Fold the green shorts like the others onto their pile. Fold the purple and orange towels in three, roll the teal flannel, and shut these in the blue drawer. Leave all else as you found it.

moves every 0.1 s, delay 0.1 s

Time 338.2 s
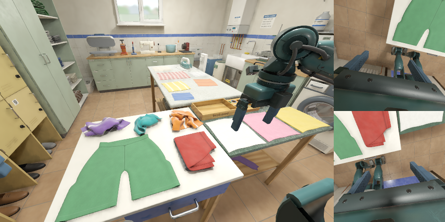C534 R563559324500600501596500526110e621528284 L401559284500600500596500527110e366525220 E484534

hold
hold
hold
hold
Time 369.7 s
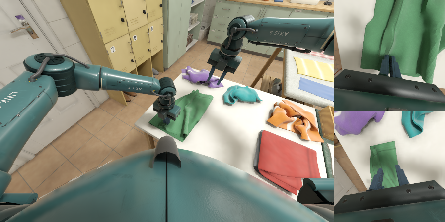C552 R553588367492600505585510447035e599521304 L499625336500600501585500447005e431542317 E500552

hold
L501502499
hold
hold
L501501500
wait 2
L500499500499500499500
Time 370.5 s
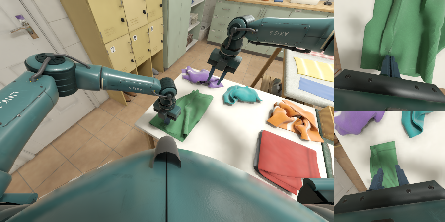C552 R553588367492600505585510447035e599521304 L499625336500600501585500447002e432542317 E500552

L499497500498500498500
L498495501498500497500
L497493502498501496500
L497491502498501496500
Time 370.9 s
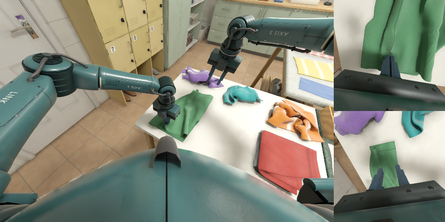C552 R553588367492600505585510447035e599521304 L499624336502600498585497447002e430542316 E500552

L497491502497500496500
L498492502497500497500
L498494502498500498500
hold
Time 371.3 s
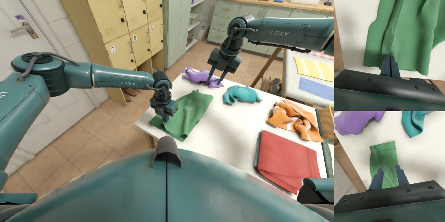C552 R553588367492600505585510447035e599521304 L497620337508600495584490447002e426542316 E500552

hold
hold
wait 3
L498498501499500498500
L496497502498500496500
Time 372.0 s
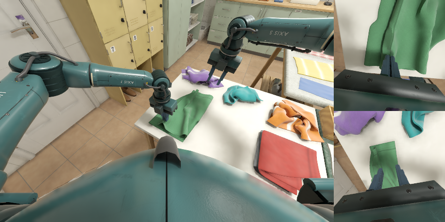C552 R553588367492600505585510447035e599521304 L497619337509599494584489447002e425541316 E500552

L494495503497500494500
L492495504496500493500
L491495506495500492500
L490496506494500491500
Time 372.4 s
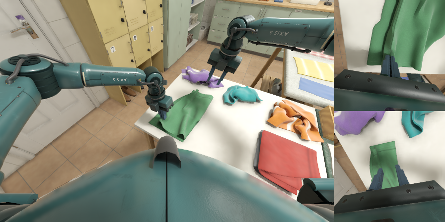C552 R553588367492600505585510447035e599521304 L494617339517598489583480448002e420542314 E500552

L490496506494500491500
L490498506494499490500
L491500506494499490500
L491502505494500490500
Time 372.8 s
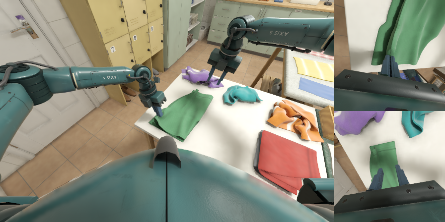C552 R553588367492600505585510447035e599521304 L490616341531593481579464451002e413546312 E500552

L492505505493500490500
L492507505493500490500
L495506503495500492500e496519493
L496505502497500494500e497523492
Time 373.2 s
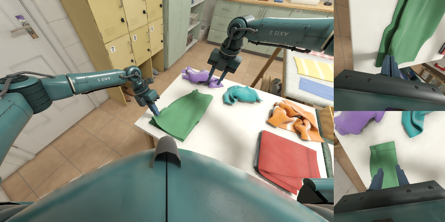C552 R553588367492600505585510447035e599521304 L487618343543586473573449455002e410551309 E500552

L501503501499501496500e503535489
L500503501499501496500e509550483
L495505501498499498500e511549480
L492505501498498499500e507529487
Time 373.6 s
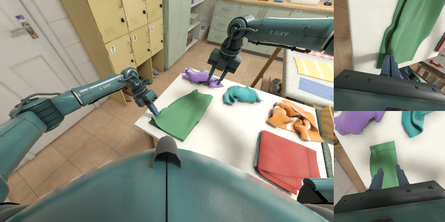C552 R553588367492600505585510447035e599521304 L486620344548582470569443456002e411566304 E500552

L497502501
hold
hold
hold
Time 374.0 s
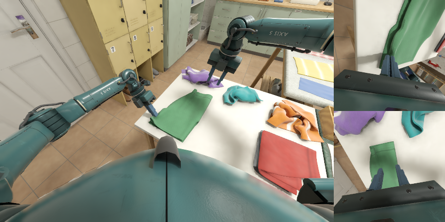C552 R553588367492600505585510447035e599521304 L485621344549582470570442457002e413573300 E500552

L500499500500500500520
hold
hold
hold
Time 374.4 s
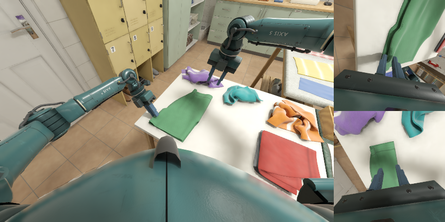C552 R553588367492600505585510447035e599521304 L485621344549582470570443457020e413573301 E500552

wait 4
L496500502500499501500
L495500503
hold
hold
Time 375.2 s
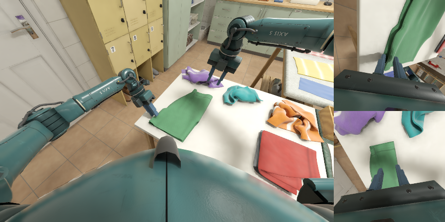C552 R553588367492600505585510447035e599521304 L484621344549582470571443458022e412573301 E500552

hold
L500497500501499502540
L500493500502497504540
L501489501503495506540
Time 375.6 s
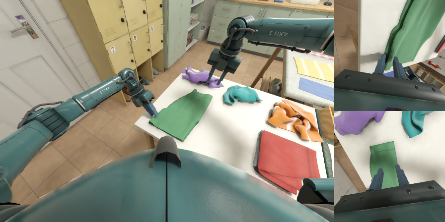C552 R553588367492600505585510447035e599521304 L484620345548583471571444458022e412573301 E500552

L502488500504494508540
L504488500506493510540
L506489500506493511540
L510492498505493512500
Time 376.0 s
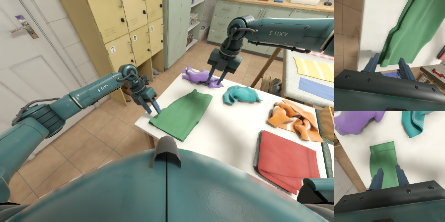C552 R553588367492600505585510447035e599521304 L485616345540589480580455461058e410569302 E500552

L514494497505494513500
L518497495505495513500
L521497493505495513500
L524497492504495514500
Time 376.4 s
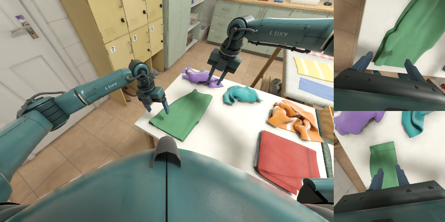C552 R553588367492600505585510447035e599521304 L490613344525596490590473466089e415566306 E500552

L526498491504495514500
L526499491504495513500
L525501491504495511500
L523508491503497507500
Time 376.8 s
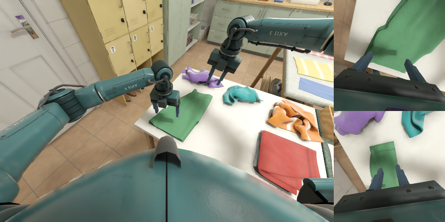C552 R553588367492600505585510447035e599521304 L500612340506600497596493472089e429563311 E500552

L520515492
L515518494e515511497
L511516495
L506509497
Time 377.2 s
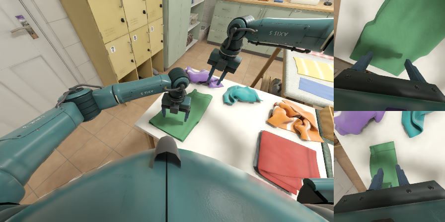C552 R553588367492600505585510447035e599521304 L509617337500600500597500475089e438564312 E500552

L503503499
hold
hold
hold
L499502500
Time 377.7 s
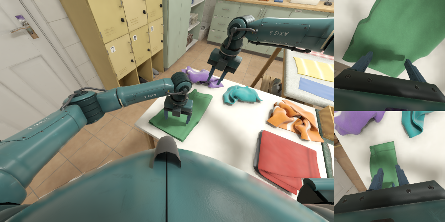C552 R553588367492600505585510447035e599521304 L510619336500600500597500474089e440566311 E500552

L499504500
L500505500
L500505500
L500505500
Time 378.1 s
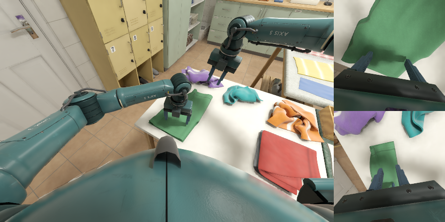C552 R553588367492600505585510447035e599521304 L510621336500600500597500474089e440566311 E500552

L500505500
L500505500
L500505500
L500505500
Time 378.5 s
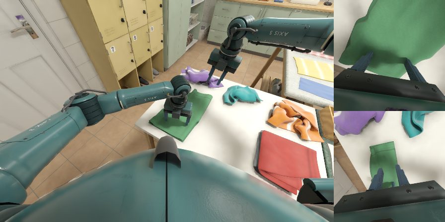C552 R553588367492600505585510447035e599521304 L510623336500600500597500474089e440567310 E500552

L500505500
L500505500
L500505500
L500505500
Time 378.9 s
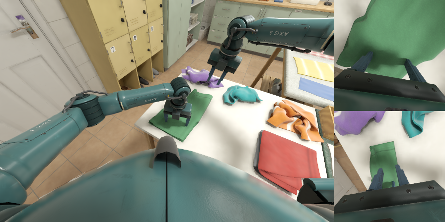C552 R553588367492600505585510447035e599521304 L510625336500600500597500474089e440568310 E500552

L500499500
L500499500
hold
hold
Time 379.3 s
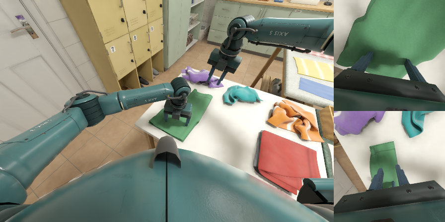C552 R553588367492600505585510447035e599521304 L510625336500600500597500474089e440568310 E500552

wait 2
L499501499
L498501497
L497501496
L497501495499500500500
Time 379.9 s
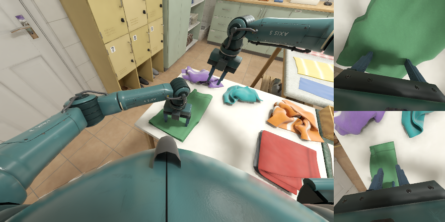C552 R553588367492600505585510447035e599521304 L510625336500600500597500474089e439568310 E500552

L497501494
L496501494
L496501494
L496501495
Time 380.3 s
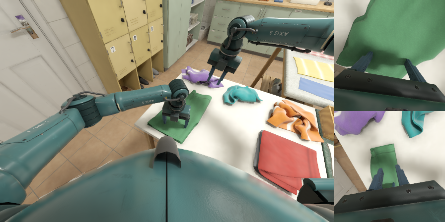C552 R553588367492600505585510447035e599521304 L508625333500600500597500474089e437568310 E500552

L497501496
hold
hold
hold
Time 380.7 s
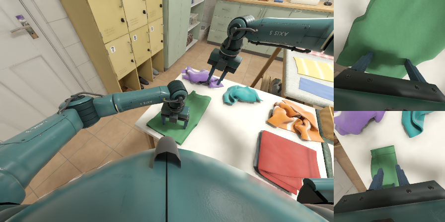C552 R553588367492600505585510447035e599521304 L507625332500600500597500474089e436569309 E500552

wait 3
L499501498
L498501496
L496501494
L496501493
L495501493
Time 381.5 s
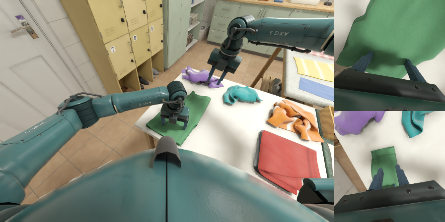C552 R553588367492600505585510447035e599521304 L507625331500600500597500474089e435569309 E500552

L496501493
L496501494
L495501494
L495501493
